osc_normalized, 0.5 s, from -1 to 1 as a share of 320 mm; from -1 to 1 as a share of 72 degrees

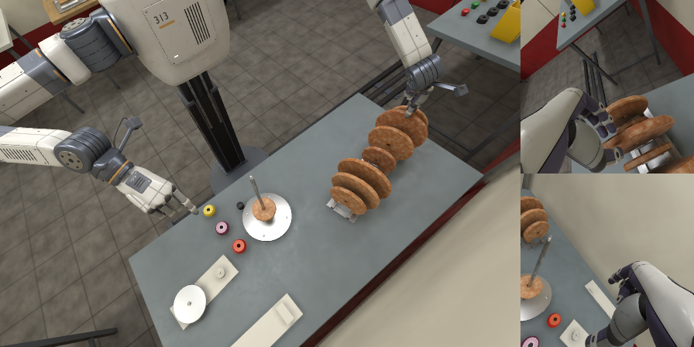R 468 -275 1125, 13 6 -99, 90 41 14, 60, tips 15 -5 124, 15 98 125, 6 43 74, -10 41 66, -21 39 59. L 582 531 930, 3 -13 -99, 22 -97 13, 19, tips 15 -14 124, 21 -47 121, 4 -48 120, -10 -38 59, -21 -38 54. Base. Camera 797 -174 1634, -45 17 -87, 59 80 -15

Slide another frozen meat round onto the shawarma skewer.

[0.000, 0.000, 0.000, 0.000, 0.000, 0.000, -0.26, 0.000, 0.000, 0.000, 0.000, 0.000, 0.000, 0.000, 0.000, 0.000, 0.000, 0.000, 0.000, 0.000, 0.000, 0.000, -0.001, 0.002, -0.075, 0.000, 0.000, 0.000, 0.61, 0.000, 0.000, 0.000, 0.000, 0.000, 0.000, 0.000, 0.000, 0.000, 0.000, 0.000, 0.000, 0.000, 0.000, 0.000, 0.000, 0.000, 0.000]
